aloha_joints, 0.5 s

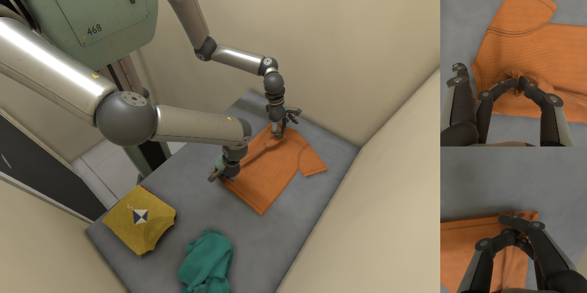R joints 72 -9 -122 59 -59 9 -18, 446 53 38, -18 0 -98, -98 0 18, 0, tips 0 4 139, 23 -15 138, 0 16 150, -23 -3 140. L joints -4 19 13 96 -53 -61 136, 507 367 63, 39 0 -92, 0 -100 0, 0, tips 0 17 145, 23 -86 142, 0 0 145, -23 -86 142. Torso joints 907. Base. Camera 692 -236 785, -39 42 -82, 75 66 -2
[-0.067, 0.329, 0.226, 1.675, -0.920, -1.073, 2.368, 0.00, 0.000, 0.017, 0.145, 0.023, -0.086, 0.142, 0.000, 0.000, 0.145, -0.023, -0.086, 0.142, 1.263, -0.149, -2.131, 1.030, -1.035, 0.152, -0.315, 0.00, 0.000, 0.004, 0.139, 0.023, -0.015, 0.138, 0.000, 0.016, 0.150, -0.023, -0.003, 0.140, 0.907, 0.000, 0.000, 0.000]

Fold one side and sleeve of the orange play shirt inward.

[-0.285, 0.339, 0.283, 1.912, -0.845, -0.974, 2.363, 0.00, 0.000, 0.013, 0.142, 0.023, -0.090, 0.139, 0.000, 0.006, 0.142, -0.023, -0.090, 0.139, 1.287, -0.119, -2.108, 1.130, -1.043, 0.094, -0.265, 0.00, 0.000, 0.021, 0.126, 0.023, -0.015, 0.138, 0.000, -0.014, 0.137, -0.023, -0.004, 0.140, 0.906, 0.000, 0.000, 0.000]
